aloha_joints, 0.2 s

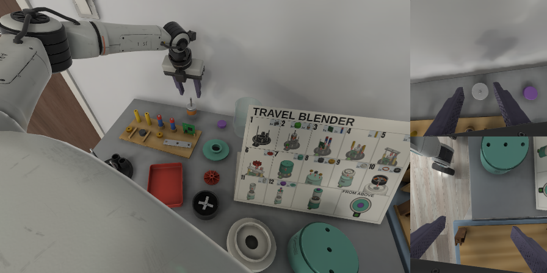R joints 52 67 -45 122 -97 105 -52, 371 -318 963, 0 0 -100, 98 18 0, 128. L joints 88 55 -103 69 -99 60 40, 613 467 889, 32 12 -94, 37 -93 0, 58. Torso joints 392. Base. Head 36 49. Camera 133 46 1358, 53 39 -75, 59 -81 0
[1.534, 0.961, -1.801, 1.205, -1.724, 1.042, 0.700, 0.45, 0.916, 1.175, -0.791, 2.129, -1.690, 1.834, -0.909, 1.00, 0.392, 0.000, 0.000, 0.000, 0.630, 0.855]

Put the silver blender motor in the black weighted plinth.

[1.514, 0.955, -1.802, 1.194, -1.727, 1.021, 0.696, 0.45, 0.916, 1.175, -0.791, 2.129, -1.690, 1.834, -0.909, 1.00, 0.392, 0.000, 0.000, 0.000, 0.630, 0.855]
